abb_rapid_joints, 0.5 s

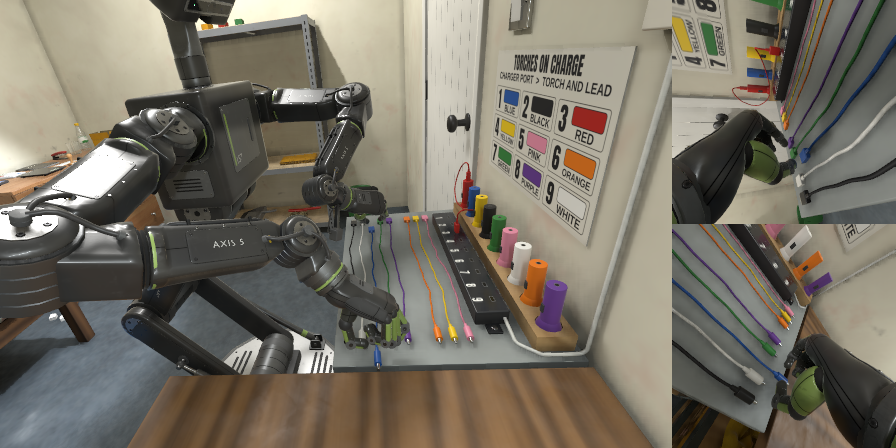R joints 43 83 -69 125 28 -57 54, 406 -378 815, 3 -25 -97, 100 8 1, 11, tips 17 29 107, 17 65 108, 6 43 74, -10 40 66, -22 39 60. L joints 89 -6 -121 103 59 -115 105, 390 57 837, 1 68 -73, -99 -10 -10, 11, tips 15 -29 124, 15 -66 125, 7 -43 74, -10 -40 66, -21 -39 59. Torso joints 384. Base. Camera 440 -769 1241, -17 88 -44, 99 13 -11
T_ROB_R: MoveAbsJ [42.7,82.6,-69.0,125.3,28.4,-56.6,53.8], vmax, fine, tool0;
T_ROB_R: g_MoveTo 10.7;
T_ROB_R: Set_thumb [17.1,28.5,106.8];
T_ROB_R: Set_index [17.5,65.0,107.5];
T_ROB_R: Set_middle [6.3,43.4,74.3];
T_ROB_R: Set_ring [-9.9,40.0,66.1];
T_ROB_R: Set_little [-21.5,38.8,59.8];
T_ROB_L: MoveAbsJ [89.1,-5.5,-120.5,102.8,59.1,-114.8,105.0], vmax, fine, tool0;
T_ROB_L: g_MoveTo 11.0;
T_ROB_L: Set_thumb [15.4,-28.5,124.2];
T_ROB_L: Set_index [15.1,-65.6,125.3];
T_ROB_L: Set_middle [6.6,-43.4,73.6];
T_ROB_L: Set_ring [-9.9,-39.9,65.7];
T_ROB_L: Set_little [-21.5,-39.4,59.1];
Set_torso [383.8];
Set_base [0.0,0.0,0.0];

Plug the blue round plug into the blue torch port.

T_ROB_R: MoveAbsJ [42.7,82.3,-68.9,125.0,27.8,-57.0,54.9], vmax, fine, tool0;
T_ROB_R: g_MoveTo 11.2;
T_ROB_R: Set_thumb [17.1,28.4,106.8];
T_ROB_R: Set_index [17.6,64.9,108.1];
T_ROB_R: Set_middle [6.2,44.3,74.5];
T_ROB_R: Set_ring [-9.9,40.0,65.8];
T_ROB_R: Set_little [-21.1,38.8,59.4];
T_ROB_L: MoveAbsJ [88.5,-5.8,-120.6,103.5,58.9,-115.5,102.3], vmax, fine, tool0;
T_ROB_L: g_MoveTo 10.8;
T_ROB_L: Set_thumb [15.2,-28.3,124.3];
T_ROB_L: Set_index [15.0,-65.3,125.2];
T_ROB_L: Set_middle [6.6,-43.0,73.1];
T_ROB_L: Set_ring [-9.9,-39.8,65.7];
T_ROB_L: Set_little [-21.2,-39.4,58.5];
Set_torso [382.1];
